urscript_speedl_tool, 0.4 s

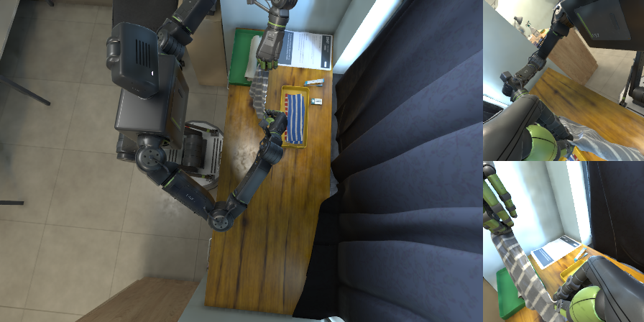R 100 907 378, -42 64 64, 84 0 54, 0, tips 14 41 124, 21 50 126, 3 51 127, -12 47 122, -27 49 109. L 81 801 524, 6 100 -5, 42 2 91, 0, tips 13 -39 125, 19 -48 125, 5 -49 125, -13 -47 122, -28 -49 109. Base. Camera 1922, 0 98 20, 100 0 0

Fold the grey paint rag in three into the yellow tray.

speedl(in_tool([0.004, -0.027, -0.053, -0.05, -0.46, 0.07]), a=5) # right
rq_move(255) # right
set_thumb([0.000, 0.000, 0.000]) # right
set_index([0.000, 0.000, 0.000]) # right
set_middle([0.000, 0.000, 0.000]) # right
set_ring([0.000, 0.000, 0.000]) # right
set_little([0.000, 0.000, 0.000]) # right
speedl(in_tool([-0.012, 0.003, 0.036, 0.06, 0.37, -0.44]), a=5) # left
rq_move(255) # left
set_thumb([0.000, 0.000, 0.000]) # left
set_index([0.000, 0.000, 0.000]) # left
set_middle([0.000, 0.000, 0.000]) # left
set_ring([0.000, 0.000, 0.000]) # left
set_little([0.000, 0.000, 0.000]) # left
set_base([0.000, 0.000, 0.000])
